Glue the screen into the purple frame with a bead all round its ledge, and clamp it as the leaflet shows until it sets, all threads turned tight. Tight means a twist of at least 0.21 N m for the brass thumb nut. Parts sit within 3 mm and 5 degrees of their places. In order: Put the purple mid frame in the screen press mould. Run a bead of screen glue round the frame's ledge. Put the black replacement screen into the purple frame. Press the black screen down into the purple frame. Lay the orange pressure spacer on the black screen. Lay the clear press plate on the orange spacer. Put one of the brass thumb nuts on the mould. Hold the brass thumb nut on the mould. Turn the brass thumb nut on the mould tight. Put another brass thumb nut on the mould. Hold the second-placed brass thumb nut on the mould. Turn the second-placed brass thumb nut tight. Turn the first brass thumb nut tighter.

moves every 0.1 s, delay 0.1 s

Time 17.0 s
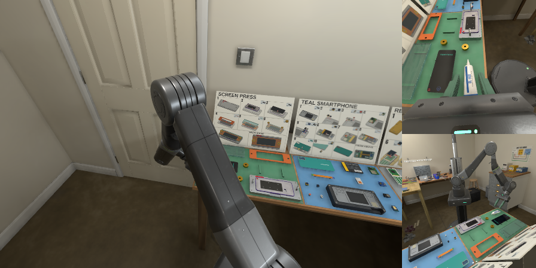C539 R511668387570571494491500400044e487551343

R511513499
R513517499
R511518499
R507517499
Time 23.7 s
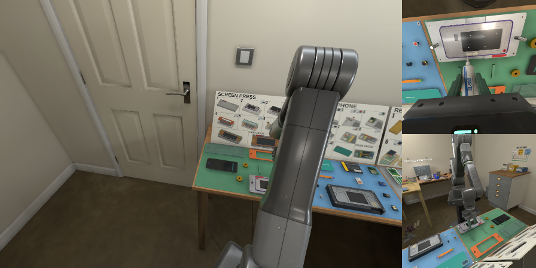C539 R593668391503599517402500519033e557536337

R517499496
R517500495
R516499496
R515499495
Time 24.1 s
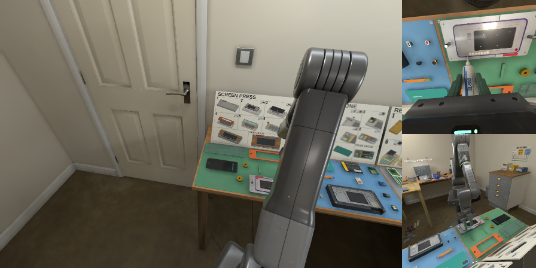C539 R600668390503599517402500519033e562537337

R508499490
R500499484
R496499482
R496499482
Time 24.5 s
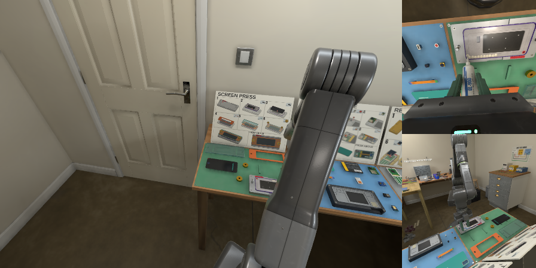C539 R603668385503599517402500519033e563535334

R496499482
R496499482
R497500482
R496500483
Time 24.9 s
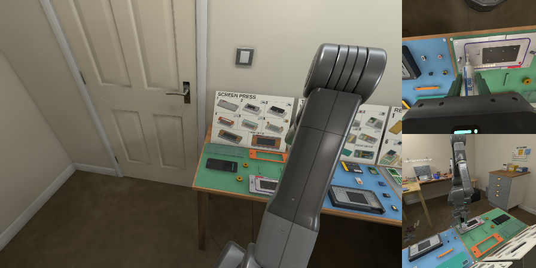C539 R601668377503599517402500519033e562533331

R491499491
R485499499
R482499502
R483499503
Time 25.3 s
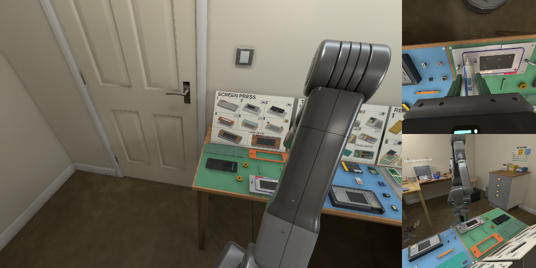C539 R597668375503599517402500519033e559531330

R483499503
R483499503
R483499502
R483499502
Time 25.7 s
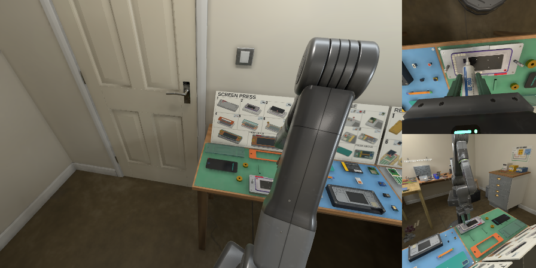C539 R589668376504599517402500519033e555530331

R483500502
R483500503
R483499503
R483499502
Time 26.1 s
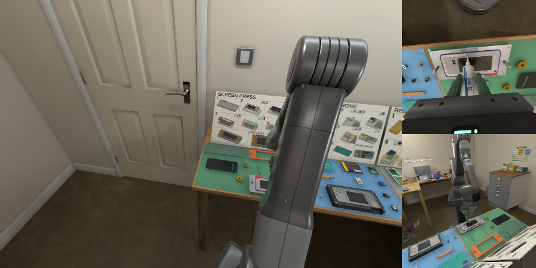C539 R582668378504599517402500519033e551530331

R483499501
R483499502
R483499503
R483499503
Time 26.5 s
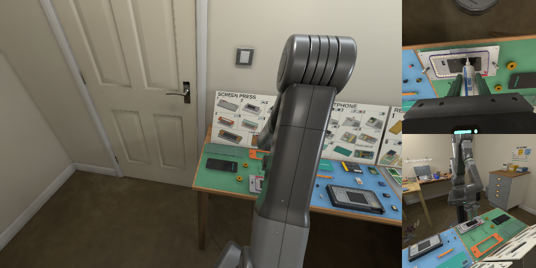C539 R574668379504599517402500519033e546529332

R483499502
R483500502
R483500502
R485499503
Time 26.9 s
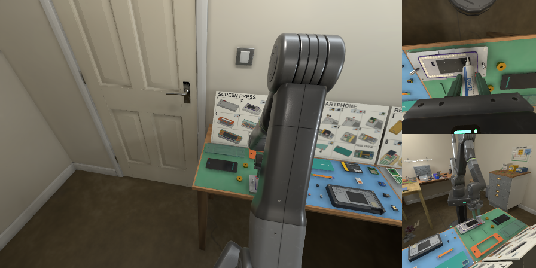C539 R567668381504599517402500519033e542529332

R492499508
R500499514
R504499516
R504499517
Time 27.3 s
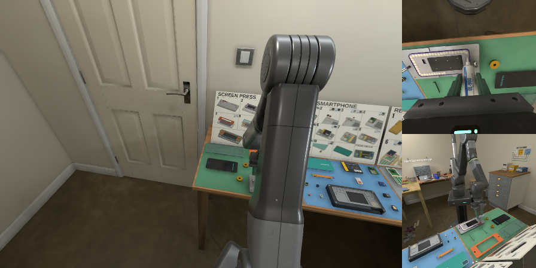C539 R565668385504599517402500519033e541530334

R503500516
R503499516
R503499516
R504499515501500500500
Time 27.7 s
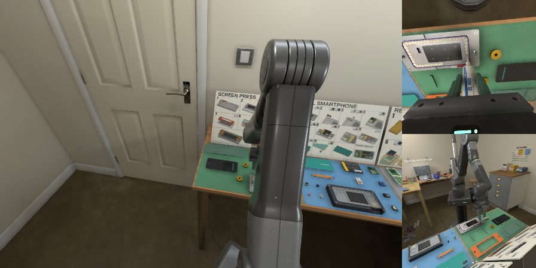C539 R566668393503599516402500519033e542533338

R509499507
R514499499
R516499496
R515499496
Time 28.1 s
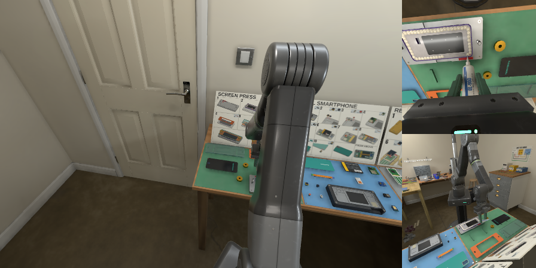C539 R570668396503598517402500519033e545534339

R515499496
R515499496
R515499496
R516499495
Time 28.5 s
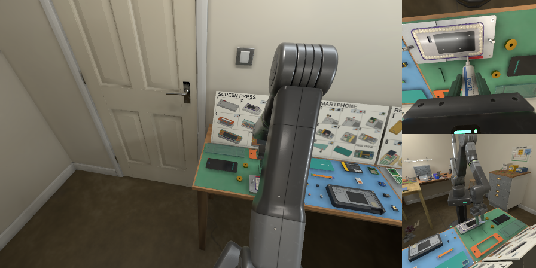C539 R577668394503598517402500519033e549534338

R515499495
R514499496
R509499498
hold
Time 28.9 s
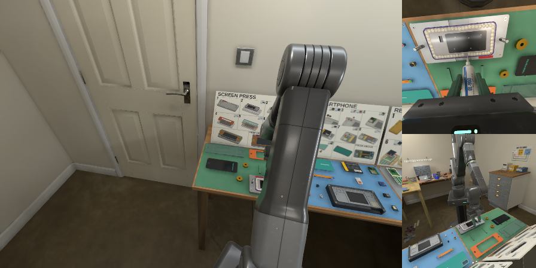C539 R583668393503598517402500519033e552535338

hold
hold
R506499497
R512498496
R509493497
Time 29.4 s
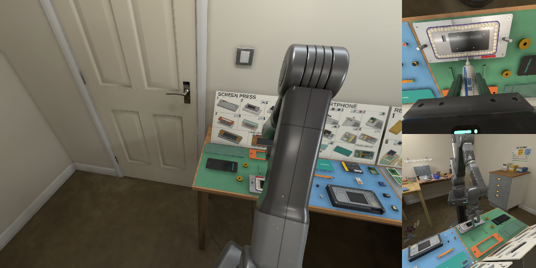C539 R586668392503598517402500519033e553535337

R503488499
R500486499
R500487499
R500491499
